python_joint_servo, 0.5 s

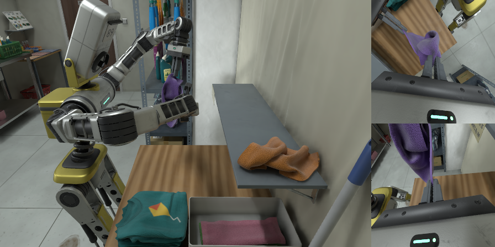R joints 112 38 -110 101 -20 44 -68, 414 17 1134, -15 85 -51, 99 16 -1, 3. L joints 136 38 -106 85 -38 105 -90, 382 161 1264, -19 -21 -96, -63 77 -4, 7. Torso joints 443. Base. Camera 462 -931 1559, -3 89 -45, 100 3 -1
right.servo_j([1.949, 0.672, -1.919, 1.768, -0.352, 0.769, -1.195])
right.gripper.move(0.003)
left.servo_j([2.381, 0.670, -1.852, 1.486, -0.671, 1.830, -1.563])
left.gripper.move(0.007)
torso.move(0.443)
base.move(0.000, 0.000, 0.000)

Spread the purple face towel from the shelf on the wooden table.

right.servo_j([2.213, 0.670, -2.047, 1.812, -0.425, 0.863, -1.006])
right.gripper.move(0.006)
left.servo_j([2.350, 0.720, -1.916, 1.513, -0.600, 1.727, -1.389])
